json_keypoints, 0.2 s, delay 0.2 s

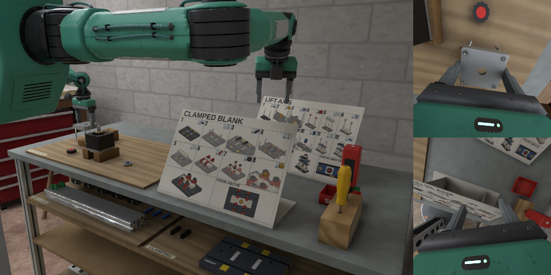R 420 -655 332, 28 8 -96, 29 -96 0, 70. L 626 252 122, 0 1 -100, 18 98 1, 86. Base. Camera -552 -845 490, 89 37 -28, 38 -92 0
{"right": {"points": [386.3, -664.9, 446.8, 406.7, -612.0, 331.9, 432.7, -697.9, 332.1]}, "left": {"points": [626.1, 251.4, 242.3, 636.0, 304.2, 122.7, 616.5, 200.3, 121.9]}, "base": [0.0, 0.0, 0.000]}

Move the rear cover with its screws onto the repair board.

{"right": {"points": [395.8, -589.9, 433.7, 418.1, -526.6, 324.6, 459.3, -606.4, 323.7]}, "left": {"points": [624.6, 251.0, 185.1, 633.6, 296.1, 65.4, 616.9, 207.3, 64.8]}, "base": [0.0, -0.1, 0.000]}
